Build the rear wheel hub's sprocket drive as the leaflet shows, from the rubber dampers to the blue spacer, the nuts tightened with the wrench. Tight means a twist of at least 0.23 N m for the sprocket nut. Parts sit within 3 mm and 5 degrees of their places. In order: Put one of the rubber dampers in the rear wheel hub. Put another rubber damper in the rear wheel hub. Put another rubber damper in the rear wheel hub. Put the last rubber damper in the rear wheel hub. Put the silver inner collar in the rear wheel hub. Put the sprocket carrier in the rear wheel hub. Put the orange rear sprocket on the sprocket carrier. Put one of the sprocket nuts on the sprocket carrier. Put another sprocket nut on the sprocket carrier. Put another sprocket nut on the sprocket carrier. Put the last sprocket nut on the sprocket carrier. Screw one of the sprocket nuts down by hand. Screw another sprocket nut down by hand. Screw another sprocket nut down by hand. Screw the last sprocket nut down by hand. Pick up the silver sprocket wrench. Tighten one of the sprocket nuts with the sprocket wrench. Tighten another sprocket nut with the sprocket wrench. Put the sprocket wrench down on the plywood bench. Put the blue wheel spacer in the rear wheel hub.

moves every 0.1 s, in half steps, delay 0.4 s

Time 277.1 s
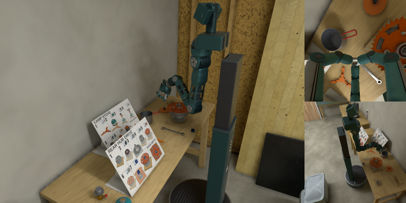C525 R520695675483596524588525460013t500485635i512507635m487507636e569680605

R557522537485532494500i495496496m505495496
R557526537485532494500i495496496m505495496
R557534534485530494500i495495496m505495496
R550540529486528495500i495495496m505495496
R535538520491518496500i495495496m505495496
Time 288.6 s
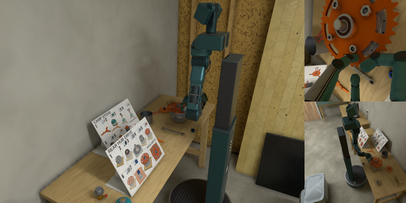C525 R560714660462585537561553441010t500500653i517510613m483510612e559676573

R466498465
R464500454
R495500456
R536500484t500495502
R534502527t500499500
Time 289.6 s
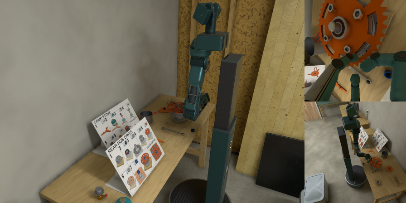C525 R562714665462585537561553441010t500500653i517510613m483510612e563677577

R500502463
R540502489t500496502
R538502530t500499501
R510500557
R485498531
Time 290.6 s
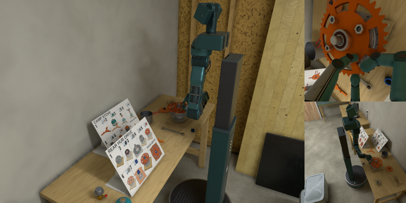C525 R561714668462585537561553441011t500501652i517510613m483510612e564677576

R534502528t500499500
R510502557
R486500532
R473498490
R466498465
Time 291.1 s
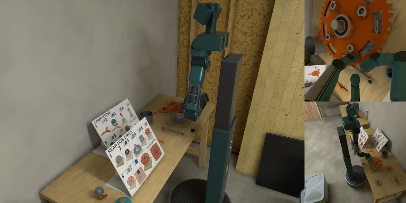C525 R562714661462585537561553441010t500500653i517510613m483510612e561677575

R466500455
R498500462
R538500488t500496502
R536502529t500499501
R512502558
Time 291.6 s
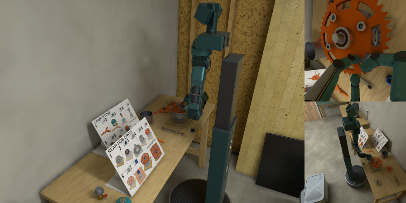C525 R558714664462585536561553440013t500505650i517510613m483510612e562676571

R486500532
R473498490
R466498465
R466500455t500498501
R497502460t500494503
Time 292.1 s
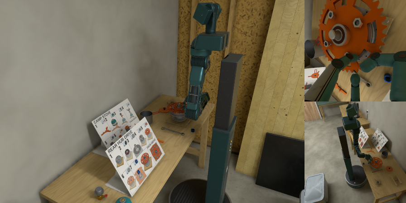C525 R562714668462585537561553441010t500499653i517510613m483510612e564678577

R539500481t500496502
R539500494
Rt500499500
hold
Rt500501500
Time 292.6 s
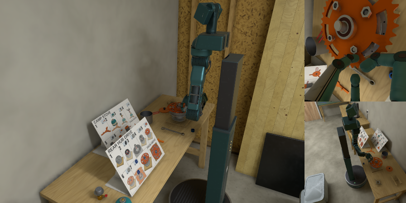C525 R559714661462585537561553441010t500501652i517510613m483510612e559676573

hold
R498500499
R497502518
R492502549
R481500546
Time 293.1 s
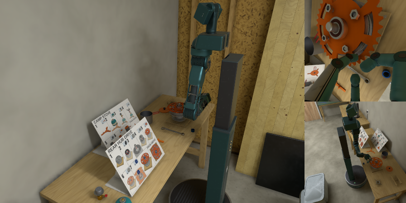C525 R563714660462585537561553441010t500500653i517510613m483510612e559676574

R473500510
R468500476t500498501
R461500459
R481500461t500493504
R528500478t500493504
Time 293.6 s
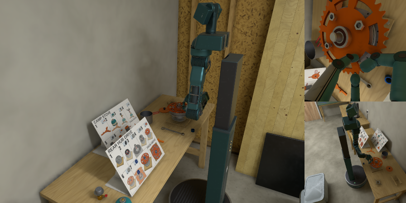C525 R561714668462585536561553441012t500504651i517510613m483510612e564677576

R544502507t500497501
R525502548t500499500
R497500548
R477500508
R466500475
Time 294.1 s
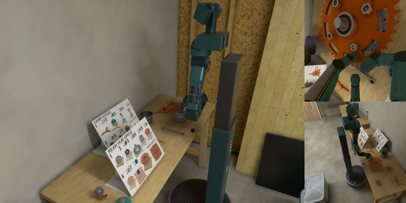C525 R560714660462585537561553441010t500500653i517510613m483510612e560676573

R459500458
R479500460t500493504
R528500478t500493504
R545502510t500498501
R525502548t500500501
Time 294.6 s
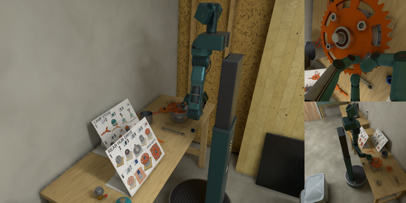C525 R558714665462585536561553441014t500506648i517510613m483510612e563676571

R496500546t500501500
R477500508
R466500475
R459500458t500496502
R479500460t500493504
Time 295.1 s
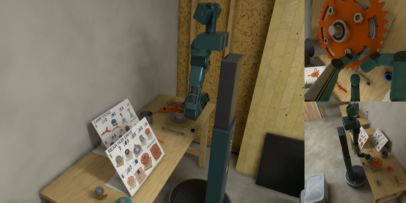C525 R561714667462585537561553441010t500500653i517510613m483510612e564677577

R528500478t500493504
R546502509t500498501
R525502548
R496500546t500501499
R476500510
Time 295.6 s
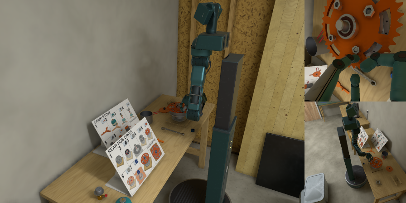C525 R557714660462585537561553441010t500501652i517510613m483510612e560675571

R466498475
R461500459t500496503
R483502463t500493504
R528500478t500492504
R544500507t500498501
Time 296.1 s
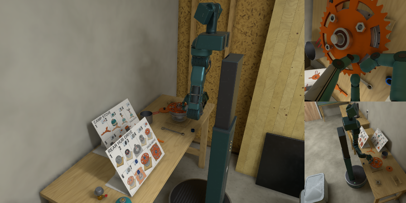C525 R560714667463585537561553441014t500506649i517510613m483510612e563677574

R523502546
R496500546t500501500
R477500508
R466498475
R459500461
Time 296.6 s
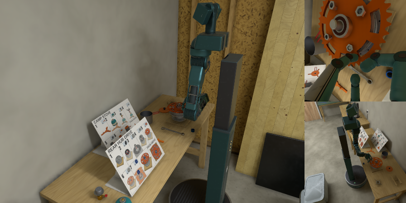C525 R561714663462585537561553441011t500499653i517510613m483510612e562677576

R481502461t500493504
R528500478t500493504
R544500507t500498501
R525502548
R496500546
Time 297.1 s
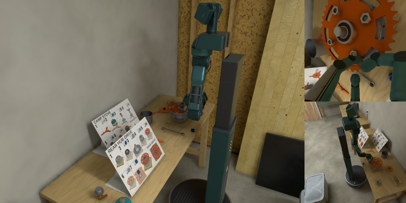C525 R556714662462585537561553441012t500503651i517510613m483510612e562675570

R477500508
R466498475
R459500458
R479502460t500493504
R526500477t500493504
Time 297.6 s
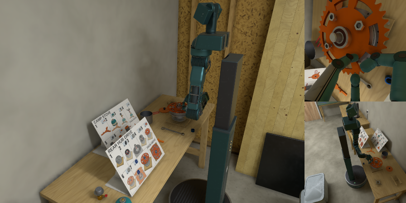C525 R561714668462585536561553441011t500502651i517510613m483510612e564677576

R546500491t500498501
R530502500
Rt500501499
hold
R498498496
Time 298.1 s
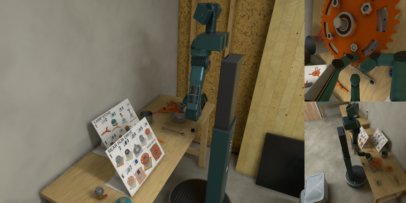C525 R560714660462585537561553441010t500499653i517510613m483510612e559676573

R498498516
R498500550
R488500551
R478500514
R469500478
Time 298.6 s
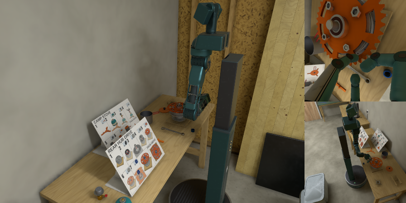C525 R562714660462585537561553441010t500500652i517510613m483510612e560676574

R463500459t500496503
R479502458t500493504
R525500476t500492505
R541502508t500497501
R525502548t500500501
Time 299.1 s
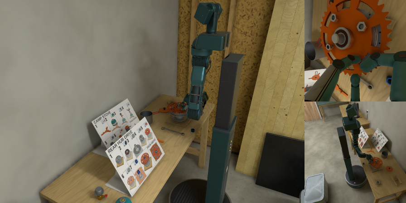C525 R558714665462585536561553440014t500507648i517510613m483510612e563676571

R497500548t500501499
R477500508
R467498474t500501499
R460500456
R474500451t500495503
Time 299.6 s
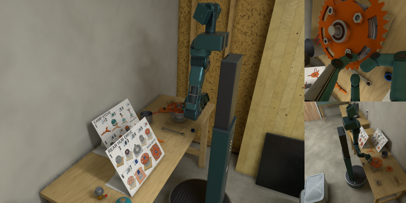C525 R562714667462585537561553441011t500499653i517510613m483510612e564677577

R521500471
R541502505
R523502549
R500500552t500501500
R479498512
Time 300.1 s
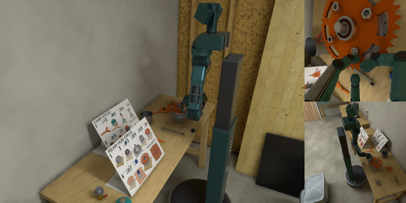C525 R557714661462585537561553441010t500501652i517510613m483510612e560675571

R468498476
R460500456t500497501
R475502452t500495503
R524502473t500493504
R541502508t500498501
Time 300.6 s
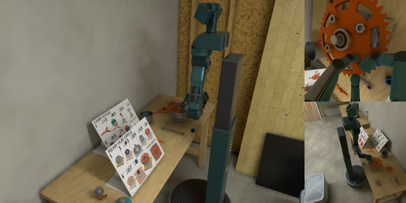C525 R560714668463585537561553441013t500504651i517510613m483510612e564677574

R523502549
R499500549
R479498509
R466498475
R459500458t500499501
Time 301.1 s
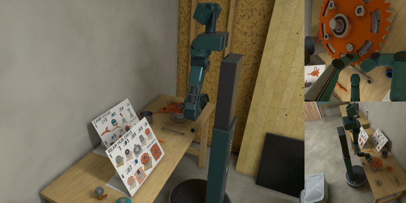C525 R561714663462585537561553441010t500499653i517510613m483510612e562677576

R474500451t500495503
R523502472t500493504
R541502505
R525502548t500499500
R498500550t500501500
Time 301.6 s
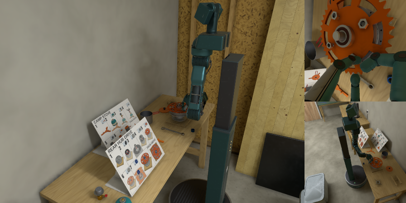C525 R557714663462585537561553441013t500504651i517510613m483510612e562675570

R479500512
R469498475
R460498456t500499500
R473500448
R501500444
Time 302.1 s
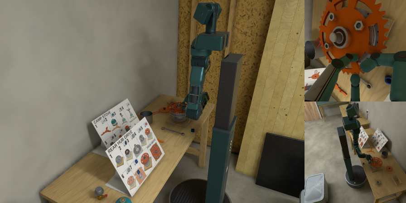C525 R561714668462585536561553441010t500500653i517510613m483510612e564677576

R512502469
R509500531
R496502549
R486502519
R478502486
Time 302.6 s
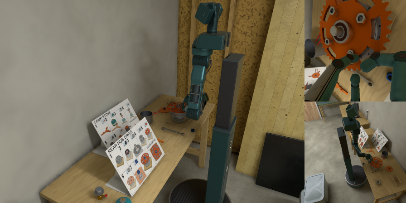C525 R561714662462585537560553441010t500500652i517510613m483510612e560676573

R466502465t500494504
R481502461t500493505
R523500475t500492505
R544500490t500498501
R532502501t500501499
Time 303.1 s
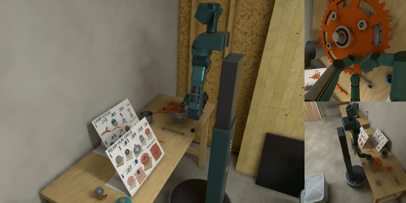C525 R559714665462585536561553441014t500505649i517510613m483510612e563676571

hold
hold
hold
hold
R500482500
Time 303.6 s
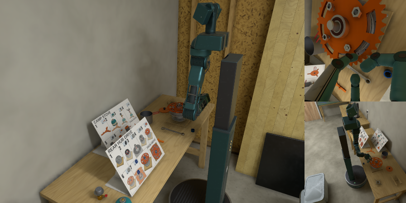C525 R563714661462585537561553441010t500499653i517510613m483510612e559676574

R503464502
R504450508504500501500
R503446512510500500500
R507468525520502503500
R513496539526504504500
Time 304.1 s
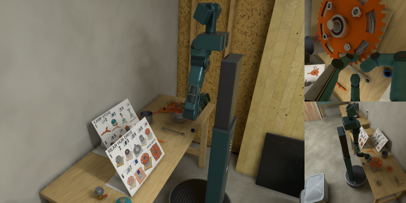C525 R562711660462585537561553441010t500500653i517510613m483510612e559676574

R528508550513502502500
R540510554494498498500
R539526548480498497500
R529540536477498498500
R514542518484498498500
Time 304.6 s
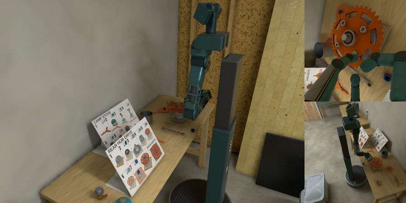C525 R565704667461578549559562448010t500500653i517510613m483510612e561677578

R505538504
R500522497
hold
R500500500
hold
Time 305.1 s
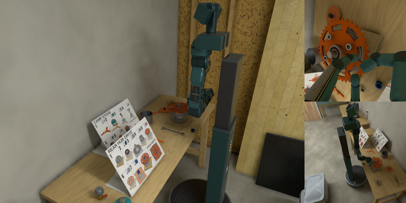C525 R573712677461585537561553441010t500500653i517510613m483510612e570680590

hold
hold
R496498532
R490498557
R482498534
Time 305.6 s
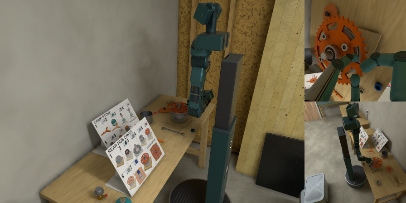C525 R573714677462585537561553441010t500500653i517510613m483510612e569680590

R475498494
R466500468
R465500457
R501500468500500500500t500493504
R539500491t500497501
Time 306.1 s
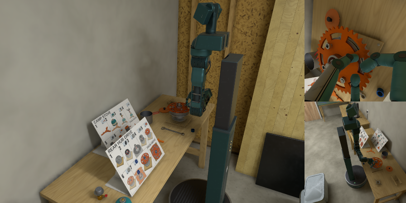C525 R571714684462585537561553441011t500502651i517510613m483510612e572680593

R535502530t500499500
R509502559t500501500
R485500534
R470498490
R463498463
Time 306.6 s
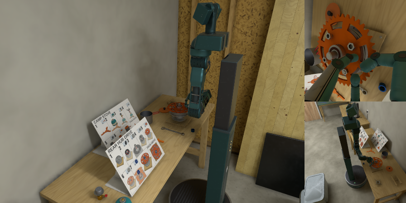C525 R571714678462585537561553441011t500499653i517510613m483510612e571680592

R462502450t500497501
R486502448
R528498476t500493503
R528500523t500498501
R510502557
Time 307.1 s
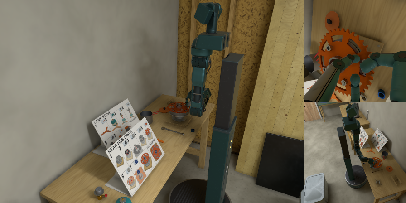C525 R570714683464585538561553440015t500507649i517510613m483510612e570680589

R490502537t500501500
R475500494
R463500466
R461500455t500495503
R500500466t500493504
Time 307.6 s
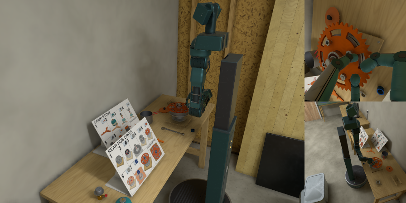C525 R571714684462585537561553441011t500502651i517510613m483510612e573680594

R543502489
R539502531
R512502555t500501500
R485500531
R468498489
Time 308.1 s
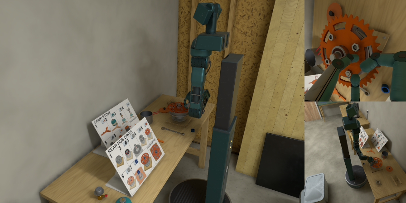C525 R568714677462585537561553441010t500500653i517510613m483510612e570680589

R463498463
R461500452
R495502459t500494503
R538500485t500495502
R534500528t500498500
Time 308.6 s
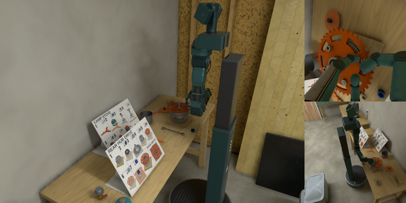C525 R570714684464585538561553441014t500506650i517510613m483510612e571680591

R510502557
R486502532
R473500490
R463498463t500499501
R461500455
